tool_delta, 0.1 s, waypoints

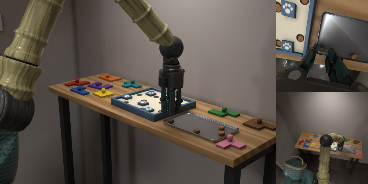R 116 534 1436, 1 100 0, 60 0 -80, 32. Base. Camera 597, 0 31 95, 100 1 0

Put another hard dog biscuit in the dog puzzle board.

R501499535500500500500 B500500500
